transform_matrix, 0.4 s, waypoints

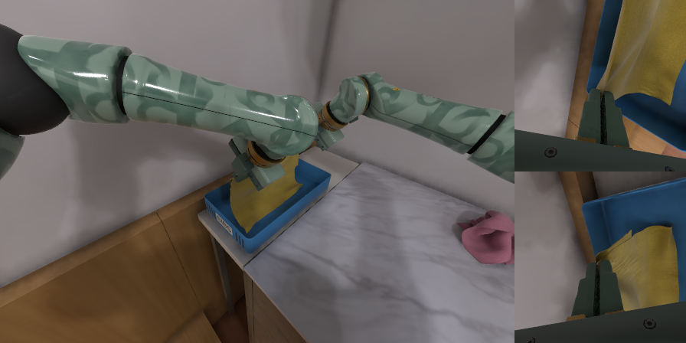R 738 -102 152, 44 43 -79, -56 -55 -62, 3. L 582 57 152, 44 44 -78, -56 -55 -62, 3. Base. Head 2 36. Camera 233 3 419, 81 3 -59, 4 -100 0
right matrix: 0.699 -0.563 0.442 0.738 -0.715 -0.549 0.433 -0.102 -0.001 -0.618 -0.786 0.152; gripper: 0.003
left matrix: 0.703 -0.556 0.444 0.582 -0.711 -0.552 0.435 0.057 0.003 -0.622 -0.783 0.152; gripper: 0.003
base: 0.000 0.000 0.000
head: 0.036 0.629

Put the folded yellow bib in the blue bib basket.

right matrix: 0.700 -0.575 0.423 0.770 -0.714 -0.568 0.410 -0.071 0.005 -0.589 -0.808 0.108; gripper: 0.004
left matrix: 0.703 -0.569 0.427 0.613 -0.711 -0.566 0.417 0.089 0.004 -0.597 -0.802 0.108; gripper: 0.004
